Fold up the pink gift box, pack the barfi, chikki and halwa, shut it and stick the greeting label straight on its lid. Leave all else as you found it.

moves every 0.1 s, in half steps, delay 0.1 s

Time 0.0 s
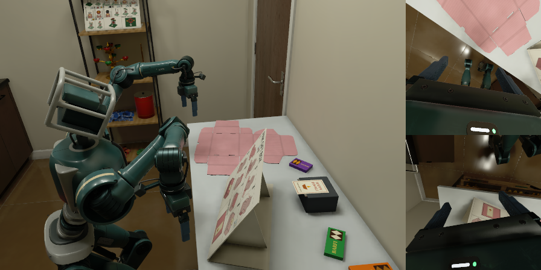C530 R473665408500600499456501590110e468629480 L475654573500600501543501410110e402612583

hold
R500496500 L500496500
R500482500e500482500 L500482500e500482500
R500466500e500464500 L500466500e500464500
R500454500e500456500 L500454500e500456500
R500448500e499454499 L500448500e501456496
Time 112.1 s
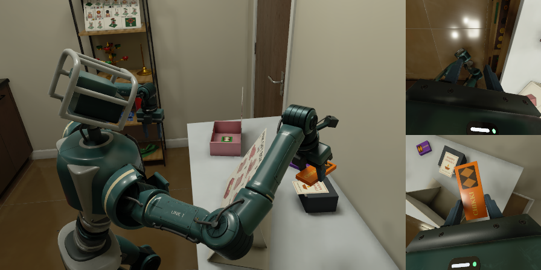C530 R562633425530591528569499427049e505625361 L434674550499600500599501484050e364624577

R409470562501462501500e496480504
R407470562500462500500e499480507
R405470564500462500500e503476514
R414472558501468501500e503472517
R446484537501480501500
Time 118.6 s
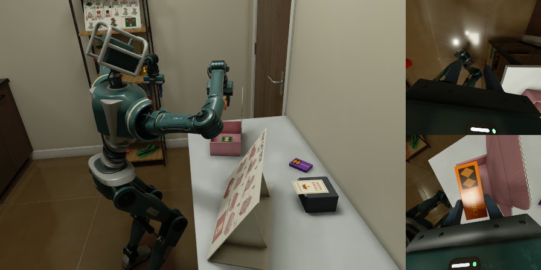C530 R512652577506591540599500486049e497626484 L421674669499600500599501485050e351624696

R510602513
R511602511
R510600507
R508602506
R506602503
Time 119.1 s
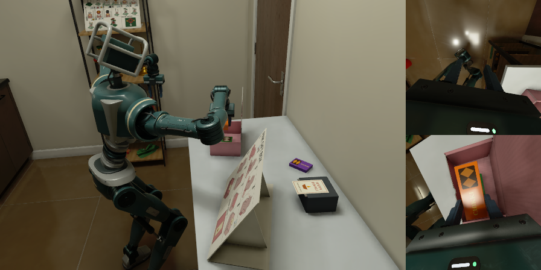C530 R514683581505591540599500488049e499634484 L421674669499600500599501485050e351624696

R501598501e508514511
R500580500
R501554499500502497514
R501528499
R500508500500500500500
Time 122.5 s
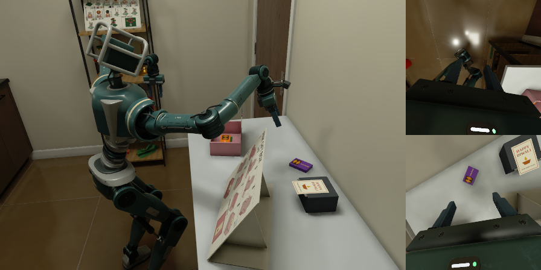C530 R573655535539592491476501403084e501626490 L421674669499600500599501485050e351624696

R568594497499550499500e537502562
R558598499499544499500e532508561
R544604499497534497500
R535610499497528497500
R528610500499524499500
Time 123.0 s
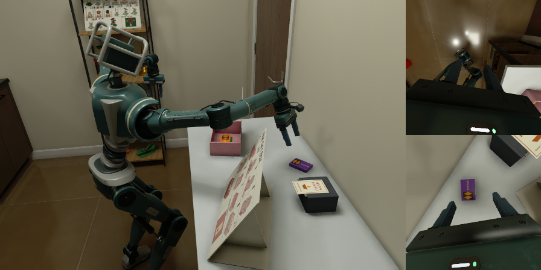C530 R588682535532592475440500420084e510630506 L421674669499600500599501485050e351624696

R521598501500520500500
R511562503500512500500
R504526501499506499500
hold
hold
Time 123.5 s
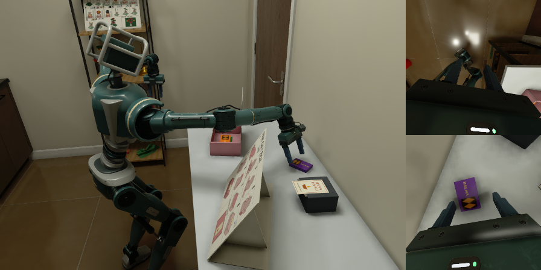C530 R592699536528591471429500429084e512636512 L421674669499600500599501485050e351624696

hold
R511518508500502500500
R521532516500504500492
R518536516500504500500
R510530507501502499488
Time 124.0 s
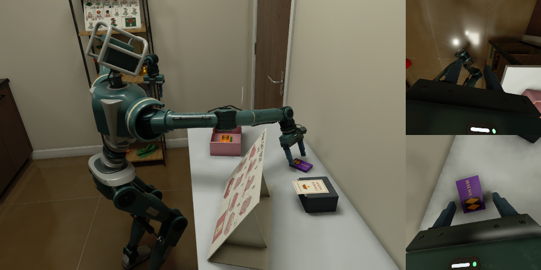C530 R595705538528591470428499431076e514640519 L421674669499600500599501485050e351624696

R504526501
R500522500
R500514500
hold
hold
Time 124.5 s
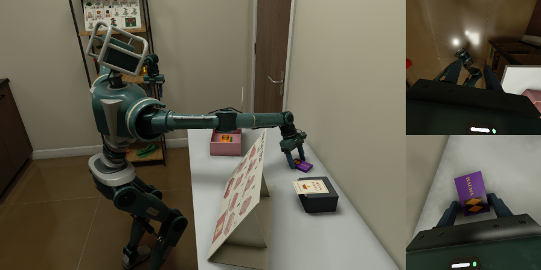C530 R595709538528591471428500431072e514642520 L421674669499600500599501485050e351624696

R500498500500500500483
hold
R500500500
hold
R500494500
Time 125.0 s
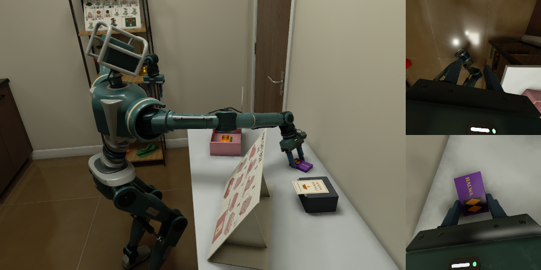C530 R595709538528591471428500431058e514642520 L421674669499600500599501485050e351624696

R500460500
R500428500
R499444501500500500500
R499480501
hold
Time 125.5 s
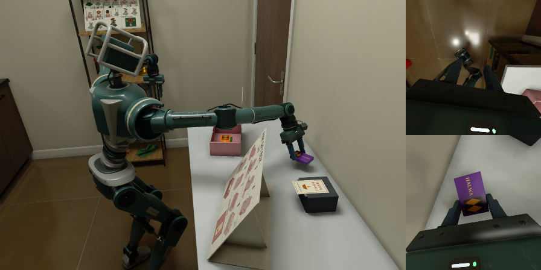C530 R595699538528591471428500431057e514637519 L421674669499600500599501485050e351624696

hold
R479458499500486500500
R459418499500472500500e476450422
R448400496500468500500
R445402499500468500500
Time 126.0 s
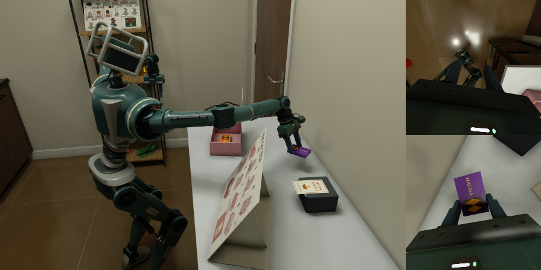C530 R588684538533591475440500420057e510630506 L421674669499600500599501485050e351624696

R443406497501468501500
R438410494501468501500
R426418491500472500500
R417428490499478501500
R408438490499482501500
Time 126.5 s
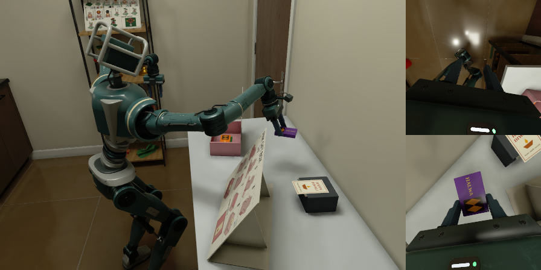C530 R572663536538591485461501408057e502627491 L421674669499600500599501485050e351624696

R401448491500482500500
R398460500501478501500
R394468510500474503500
R393480523499472501500
R392490534500474500500
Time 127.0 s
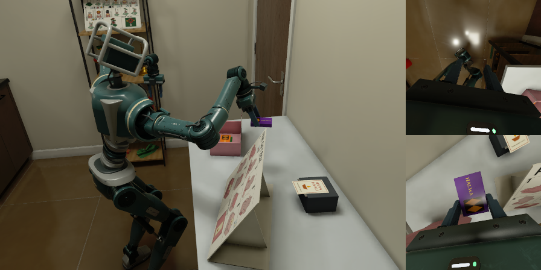C530 R542651537541591494484500401057e493633477 L421674669499600500599501485050e351624696

R394494538501474501500
R394498541500472503500
R395500545499470501500e497488497
R400506549500466500500e499480504
R421522559501452501500
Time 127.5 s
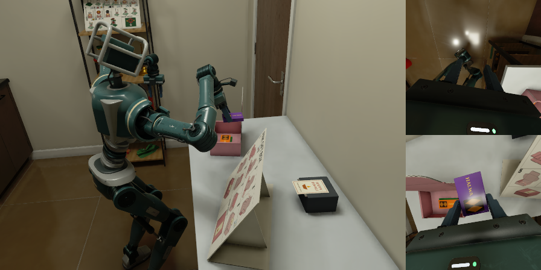C530 R514651548542591505512500401057e491632476 L421674669499600500599501485050e351624696

R449542568500436503500
R483562576499420501500
R508574579500410500500
R521580578500408500500
R527580575500412500500
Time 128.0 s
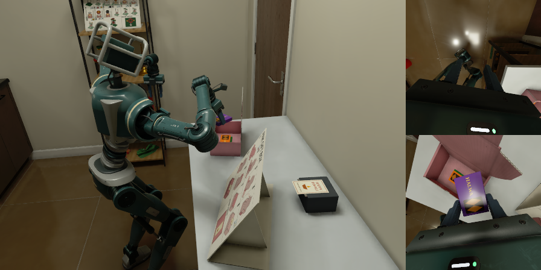C530 R509665565529592528569499428057e492634477 L421674669499600500599501485050e351624696

R527582572501416499500e523496525
R524588566503422500500e528492534
R520596548501444499500e528500534
R514602528501472499500e523512528
R507588513501490499500e514514517
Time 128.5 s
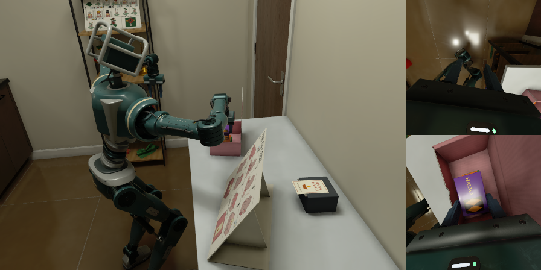C530 R514692582506592540599500486057e500634486 L421674669499600500599501485050e351624696

R503566503500498500512e508512508
R500536500e504506504
hold
hold
hold
hold
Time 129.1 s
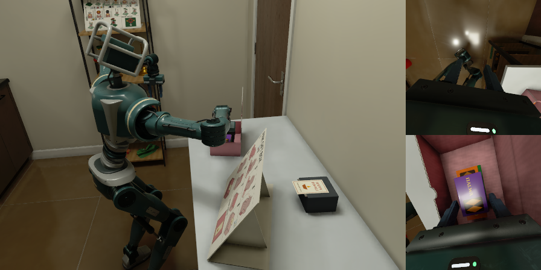C530 R515701583505591540599500487069e501636487 L421674669499600500599501485050e351624696

R499456501 L528492509489490497500
R497412506501498499492 L555484518479482496500
R491404528497492492500 L565482523475480494500
R483418551490484484480e525444557 L568482523475478494500
R477434571487480479500e531430582 L566482524475478494500
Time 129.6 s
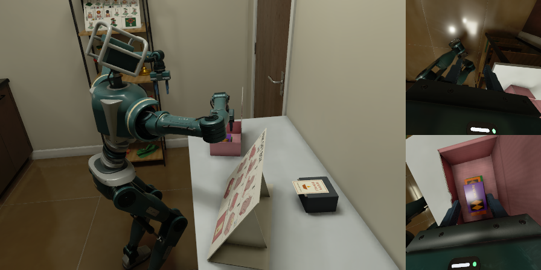C530 R513685587508592539599495491057e501632488 L433670673503599485600496498050e356623697

R474444582487478476488 L565482523475478494500
R472448588489480477500 L566480521473478493500
R470450586490480479488 L566480521473478493500
R470450586489480477500 L565480523476478493500e542498500
R472450588487478476488e489440607 L568478523476478493500e544496499
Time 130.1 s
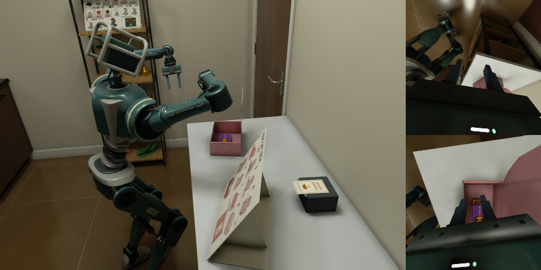C530 R505668611523593530595472514029e507611520 L453664680515591461597494523050e370623697

R473452586489478477500e479446603 L566480524475478494500
R472450588490480479489 L566480524475478494500
R472450588490480479500 L568478523475478494500
R472448585490478476488 L568478523475478494500
R472448585490480476500 L566480524476478493500
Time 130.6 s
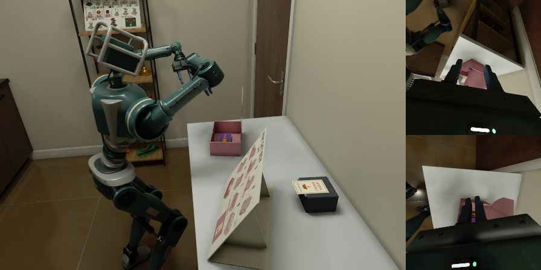C530 R497655635536589527582456536000e499599548 L472658686529578445590497543050e384625697

R472452582492482480500 L562482523477480494500
R483472551494490489500 L538488516486488497500
R496490518499496496500 L516496504496494499500
hold
R500500497
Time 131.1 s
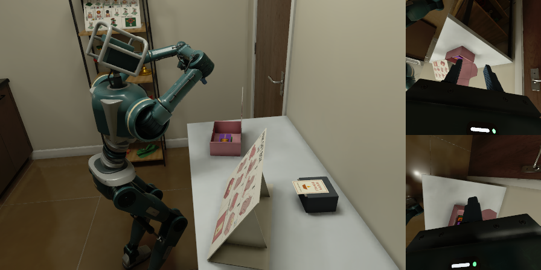C530 R493648646543587526574450545000e492597560 L481655689537571440585500552050e391627695

L499500501
B501501494
B502503482
B503505469
B503507457
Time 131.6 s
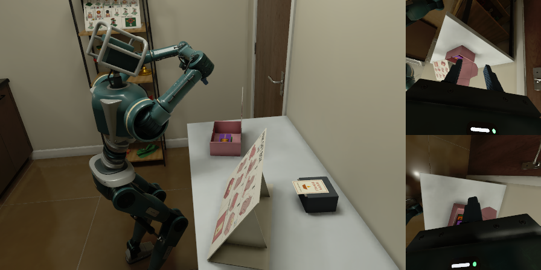C530 R496648642544587524576450541000e492597556 L486655686534571438588500548050e397627697

B505509447
B506511438
B507512432
B507512427
R500500500 B507512424
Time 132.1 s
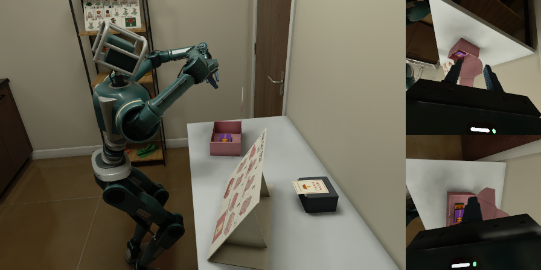C530 R509648625548587514583450525000e487597543 L508655671520571432596500529050e419627699

B507513423
B507513425
B507512430
B507510437
B506509445
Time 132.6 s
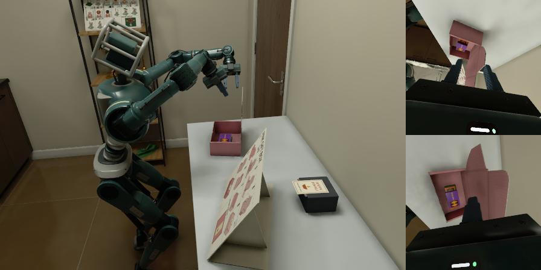C530 R520648597550587500587450499000e474597523 L533655640499571430600500499050e460627693

B504508455
B503506466
B502503478
hold
hold
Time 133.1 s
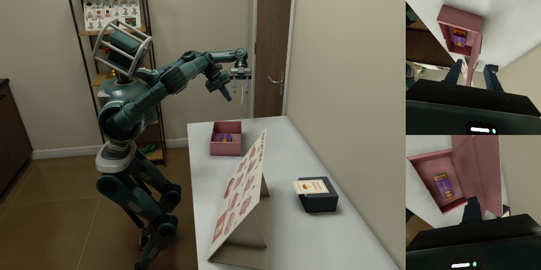C530 R522649585550587494586450489000e467597517 L540655626491571430599500488050e473627687

hold
hold
hold
R516470499 L503528463500500500495
R531442497 L503554429500502500482
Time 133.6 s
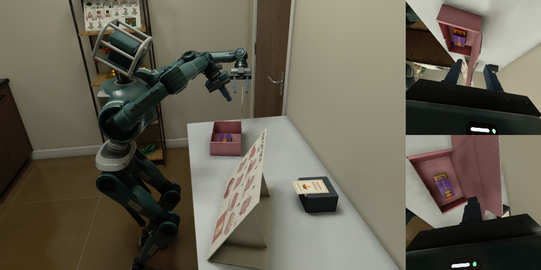C530 R523646585550587494586450489000e468596518 L540657624492571430599500488049e473627687

R547442493 L500564424
R558460490 L496560436500500500475
R566490490 L493552450
R564516490500502500500 L496538462499500499477
R537534494 L499520479
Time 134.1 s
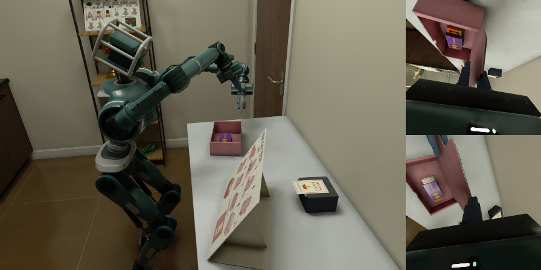C530 R539639583549587494586450489000e470599524 L539672608491571430599500487006e477633683

R503538500 L500506494500500500500
R469528506
R449520508
R443528508 L500502500
R449540508
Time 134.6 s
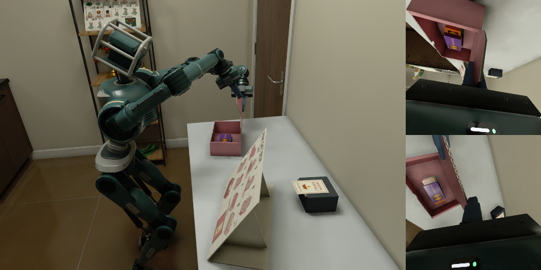C530 R533645584550586494586449488000e470600521 L538672607491571430599499487002e478634682

R460552508
R472564506e503506494
R489568503
R500566503
R506560500
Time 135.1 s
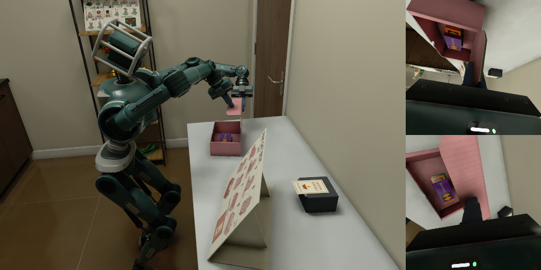C530 R525660585550586493585449488000e471602518 L538672607491571430599499487002e478634682

R508554500
R514538497
R517528497
R514516497499500501500
R504510499
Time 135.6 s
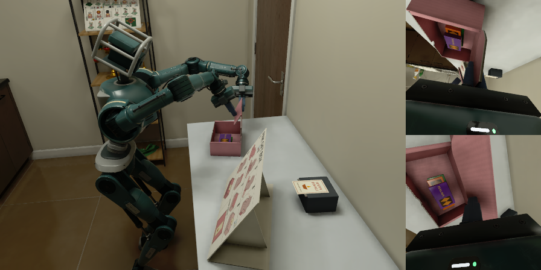C530 R528668585550586494586450488000e474606519 L539672607491571430599500487002e478634682

R484498501
R469486503 L500502500500500500518
R462464504
R460444506 L501494504500500500516
R465430507 L504468530
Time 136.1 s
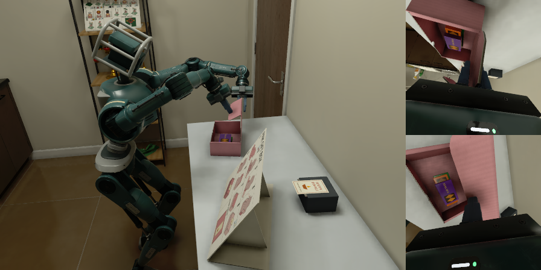C530 R521661586550586493586450488000e471601518 L539672607490571430599500487024e478634682

R472430497501500504500 L507440558
R483456458503500517500 L508432568e487468513
R494490415504498530500 L507440561503500500492
R503508393506500537500e490526419 L508460551518500499500
R506510393506500537500 L508482545535500496487
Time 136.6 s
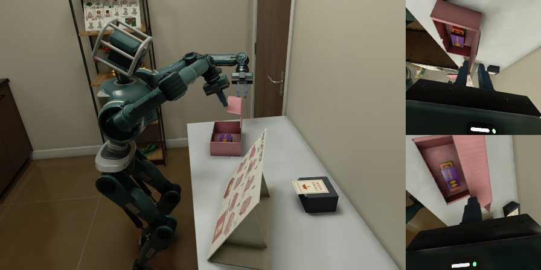C530 R517652571533594496594467488000e466601504 L541658623491574434599500487015e475626684

R517520401506500534500 L506500540554500494500
R531534407504500530500 L506512534565500492500
R542546412501500527500 L507518527568500492500
R544552425501500524500 L504526521562500492491
R538564453501500518500 L503546506548500494500
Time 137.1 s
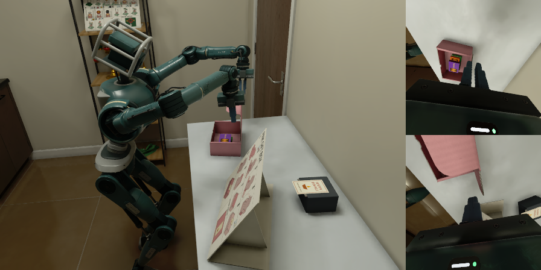C530 R526661546505600500599495487000e469612494 L542661632498599484599500487000e476615674

R528572477500500511500 L500560489533500496500
R517552494 L499546487518500499500e507498479
R507522499500500500500 L500518494507500499500
L499502499
hold
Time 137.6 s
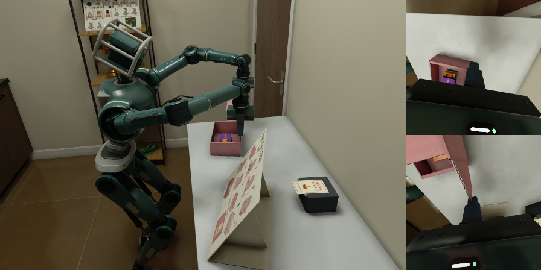C530 R530672543500600500599500487000e472618495 L542670631500600500599500487000e478614670

hold
hold
R499500510 L499500493500502500500
R496500518 L494500489
R489502517 L486502492
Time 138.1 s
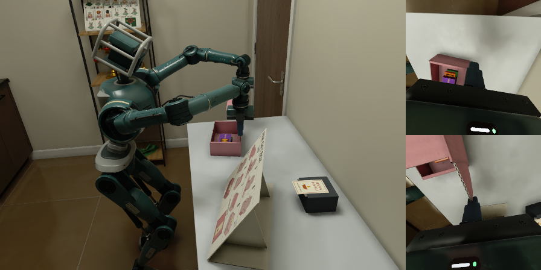C530 R530672545500600500599500487000e472618496 L542670630500600500599500487000e478614669

R479504513 L476502496
R470504518501500504500e493492496 L469502494500500503500
R466504520503500508500 L465502493500500508500
R466504525503500514500 L462502487500502514500
R466506531503500517500 L459504482501502518500
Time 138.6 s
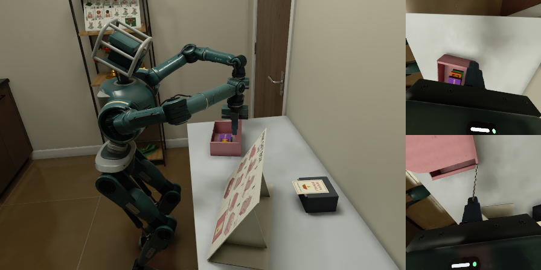C530 R522672548494600500599506486000e471617495 L534670629495600501599505487000e476613673

R472508537504498518500 L462506473503500520500
R479508541504498518500 L467506467503500520500
R490508544503500517500 L477506460501500518500
R499508547501500516500 L484510456500500517500
R503514542501500516500 L492518458501500516500
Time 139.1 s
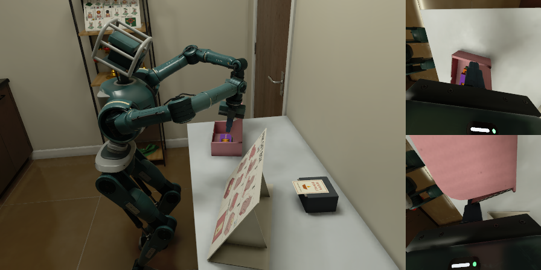C530 R517673557480598503597520487000e474618500 L526671622480598503597520487000e478614668

R506520534503500514500 L494520466501500513500
R504516518 L497512480501500507500
hold
R499512504 L499506496
hold
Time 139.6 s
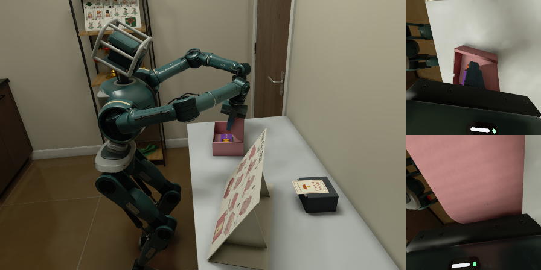C530 R518674563475597505596526486000e478621507 L525674616473596503596527488000e482617661

hold
R490514504496498490500 L493510499500502486500e487482524
R482520504492498475500 L486518500497502472500e473470552
R477524506492498469500 L480522503496502465500e469472559
R482524504492498466500 L483522503497500463500
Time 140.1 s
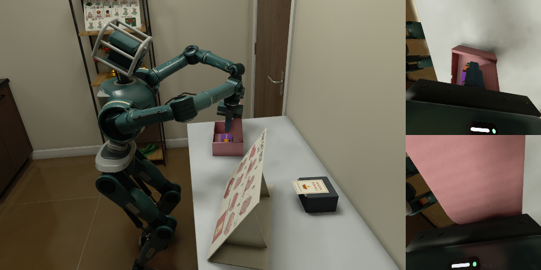C530 R515677563491600502599509486000e475618502 L523677616491600501599509487000e477612670

R484524504493498465500 L486522503497500463500
R486524503493500465500 L487524501494500463500
R487524501494500466500e484478487 L489524500494500463500
R486524503494500469512 L487524501497500469512
R470524504500498489500 L472524506499502490500
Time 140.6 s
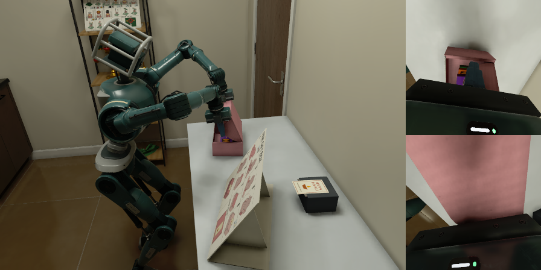C530 R512683564521598497597479487000e471614497 L519682617522598497597478487000e470609680

R455524503503498511524 L453526510501502513526
R449524503503500523500 L450526513504500524500e499506507
R451526501503500525520 L449526514504500527523e501506501
R452528503503500528500 L452528514504498530500
R458522503503502525515 L456526510503498528500
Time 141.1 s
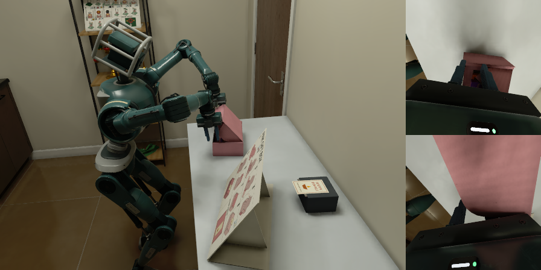C530 R498690565509600499599491487040e471616495 L506689620508600499599492487040e469610683

R492488492500502506500 L472518506503500517500
R527452482497500483511 L489514503501500507500
R533436484497500472500e473458490
R523438494496500470512 L501506501
R520446500496500470500
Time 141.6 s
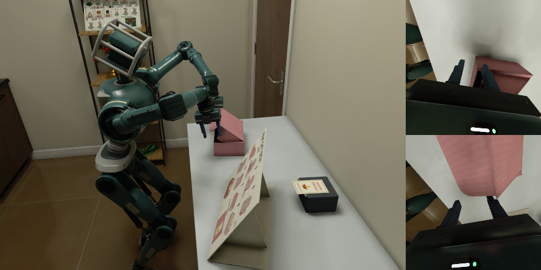C530 R500681562519598498597481487064e468612493 L502691620501600500599499487040e469611684

R517458503496500476500
R511476503496500484500
R506492503499500493500
hold
hold
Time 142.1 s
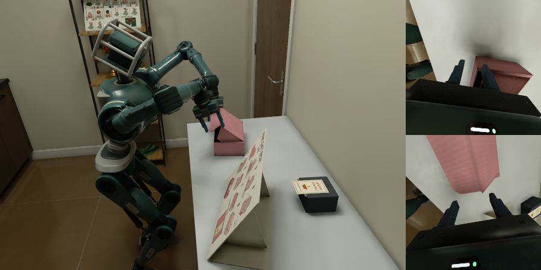C530 R503673563534594496593466488070e464606494 L502691620501600500599499486040e469611684

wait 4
R501502501
hold
hold
hold
R506498511500494500500
R510498527500488500500 L501504501499498504500
R510498538500490500500 L501504501486492506500
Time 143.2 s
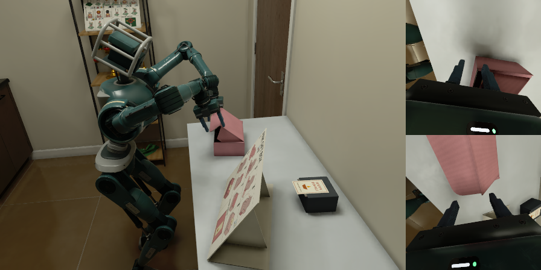C530 R504673565534594497594466492070e466606495 L502691620501600499599499487040e469612684

R511502540500496500486 L501504504472488506500
R523518525 L503502506465490504500
R533534507500500500483 L501502504463496506500
R531540497 L501500501463500506500
R524536496500500500504 L501498501466500503500
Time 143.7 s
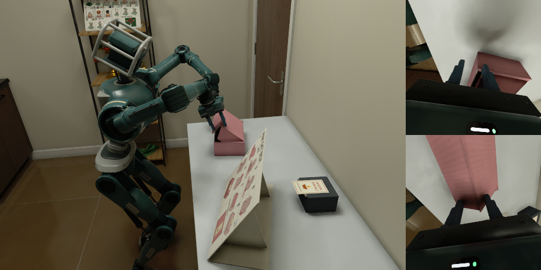C530 R510678571534594498594466493048e470609501 L502691620497595468600500493040e462622698

R516534499 L501498501479500501500
R506534497500500500507e507510504 L501500501
R500534497e506508506
R493532499500500503514 Le499492499
R483532500501500518500
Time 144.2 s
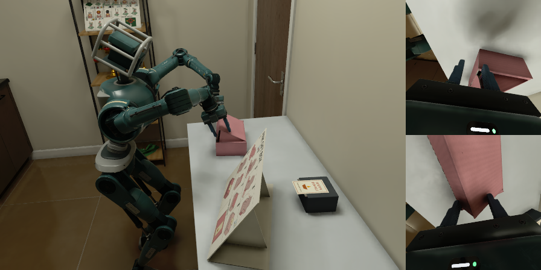C530 R511685571535594498594465494071e472612502 L502691620497591459600500493040e460624701

R477528500501500533513
R480520500504500538500
R486524500504500538504
R489534500503500531500
R494540500503500523500
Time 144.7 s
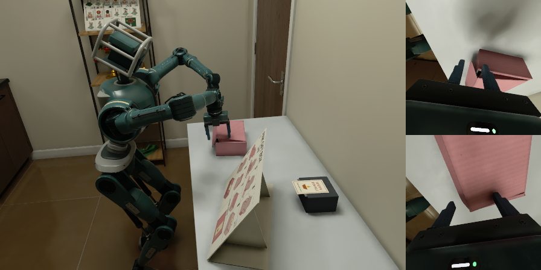C530 R507691571506600500600494493087e475619503 L502691620497591460600500493040e460624701

R496534499500500514500
R496532499
hold
hold
hold
